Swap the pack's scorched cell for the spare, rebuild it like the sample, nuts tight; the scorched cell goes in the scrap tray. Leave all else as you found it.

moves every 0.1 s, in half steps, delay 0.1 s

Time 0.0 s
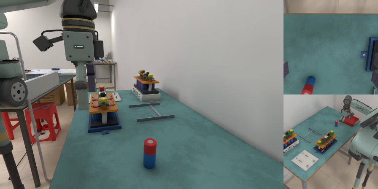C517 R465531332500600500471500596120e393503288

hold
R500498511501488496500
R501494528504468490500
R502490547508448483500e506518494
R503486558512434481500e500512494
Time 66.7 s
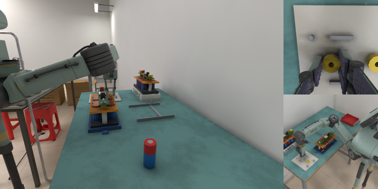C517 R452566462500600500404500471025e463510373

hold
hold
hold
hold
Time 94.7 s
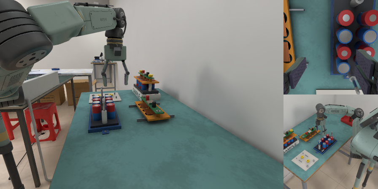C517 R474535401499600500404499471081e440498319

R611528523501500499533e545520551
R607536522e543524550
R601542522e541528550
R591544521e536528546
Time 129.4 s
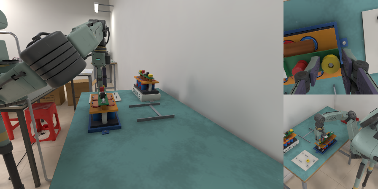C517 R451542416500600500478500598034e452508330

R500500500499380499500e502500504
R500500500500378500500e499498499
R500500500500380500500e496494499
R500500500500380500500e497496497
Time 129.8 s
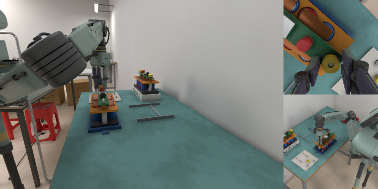C517 R451542416500600500411500546034e452508330

R500500500500382500500e503506503
R500500500500378500500e503504503
R500500500500378500500e497494500
R500500500500380500500e497494500
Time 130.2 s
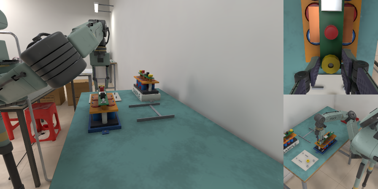C517 R451542416500600500408500460034e452508330

R500500500500380500500e503506503
R500500500500380500500e503506503
R500500500500380500500e497494500
R500500500500380500500e497494497
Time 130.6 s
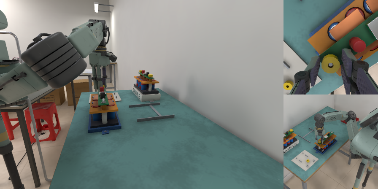C517 R451542416500600500473500404034e452509330

R500500500500378500500e504506501
R500502500500380500500e503506503
R500500500500382500500e496494499
R500500500500380500500e506510503
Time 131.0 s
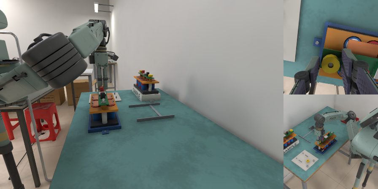C517 R451542416500600500556500417034e452509330

R500500500500394500486
R500502500500476500500e506510503
R500500500500566500500e479462488
R499498499500612500500e461434480
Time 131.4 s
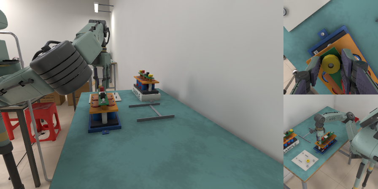C517 R451542416500600500593500465030e454512331

R500498500500620500500
R500498500500622500500e474460492
R500498500500622500500e487484496
R500498500500620500500e497496500
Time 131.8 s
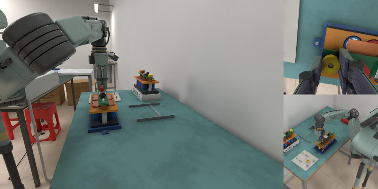C517 R451542416500600500535500406025e447500328

R500498500500620500500e496494499
R500498500500620500500e497494500
R500498500500618500500e501502501
R500498500500622500500e506508503
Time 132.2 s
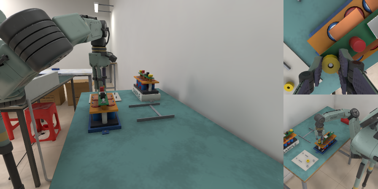C517 R451542416500600500451500413025e446499327

R500498500500620500500e501500501
R500498500500622500500e499496501
R500498500500620500500e499498501
R500498500500620500500e500500500
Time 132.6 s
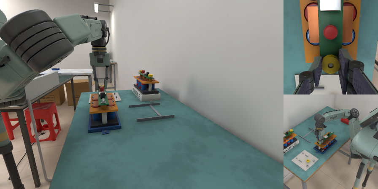C517 R451542416500600500401500483025e446500327

R500498500500618500500e501502501
R500498500500620500500e497494500
R500498500500620500500e497494500
R500498500500618500500e500500500
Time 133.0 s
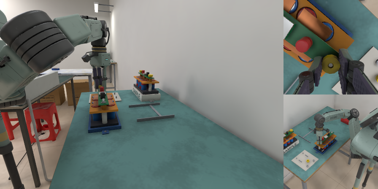C517 R451542416500600500424500565025e446499328

R500498500500620500500e501502501
R500498500500622500500e501502499
R500498500500620500500e503502500
R500498500500622500500e499498499
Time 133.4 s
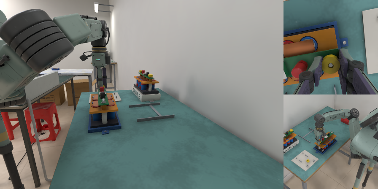C517 R451542416500600500501500600025e446499328

R500498500500618500500e499498499
R499498499500620500500e486480497
R499498499500612500500e489484497
R500498500500572500500e497498500
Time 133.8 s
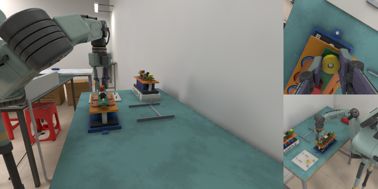C517 R451542416500600500578500563025e445498327

R500498500500526500500
hold
hold
hold
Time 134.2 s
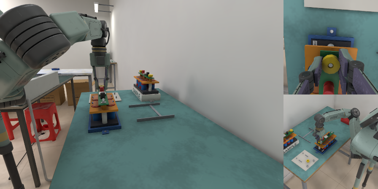C517 R451542416500600500594500535025e445498327

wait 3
R500496500
hold
hold
R500496500500456500510
R500496500500410500509
R500500500500390500500
R500502500500388500500e526540514
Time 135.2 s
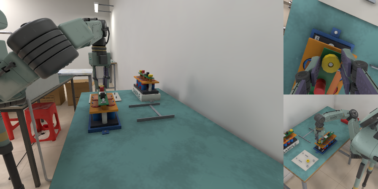C517 R451542416500600500572500569034e449503328

R500502500499388499500e510514507
R500500500499390499500e501500501
R500500500499386501500e497494500
R500500500499386501500e494490497
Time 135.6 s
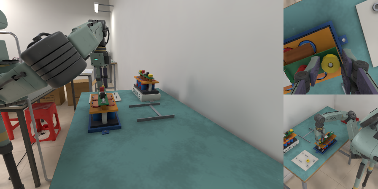C517 R451542416500600500498500600034e452508330

R500500500500388500500e503504500
R500500500500388500500e503504500
R500500500500390500500e499498499
R499500499500390500500e499498499
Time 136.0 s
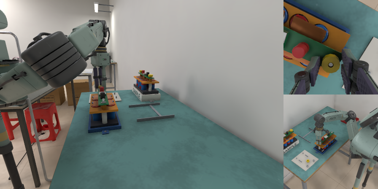C517 R451542416500600500426500567034e452508330

R500500500500388500500e500500500
R500500500500388500500e496494499
R500500500500388500500e501502501
R500498500500386500500e504506501
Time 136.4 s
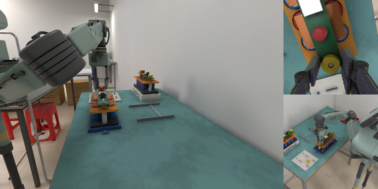C517 R451542416500600500400500492034e452508330

R500500500500386500500e500500500
R500500500500390500500e494492497
R500500500500388500500e501504501
R500500500500388500500e503504503
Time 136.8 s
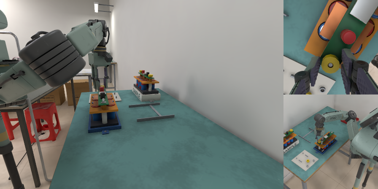C517 R451542416500600500438500422034e452508329

R500500500500386500500e500500500
R500500500500388500500e499496499
R500500500500388500500e499498499
R500500500500388500500e496494499
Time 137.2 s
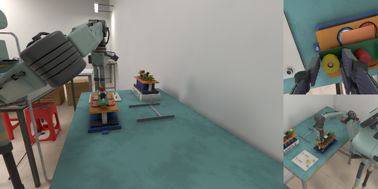C517 R451542416500600500515500401034e452508330

R500500500500388500500e501504501
R500500500500402500476e500500500
R500500500500478500500e487478493
R500500500500564500500e469450487
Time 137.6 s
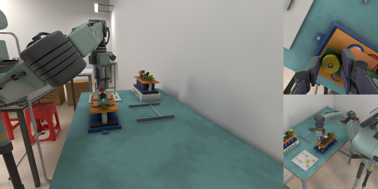C517 R451542416500600500576500435031e452508330

R500500500500604500500
R501500499500616500500e479468493
R501500499500616500500e496494499
R501500499500618500500e501502501
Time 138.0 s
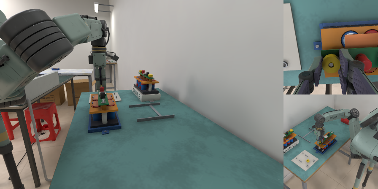C517 R451542416500600500511500401025e446499327

R500500500500614500500e499498501
R499500499500616500500e497496500
R499500499500614500500e501500501
R499500499500614500500e503504500
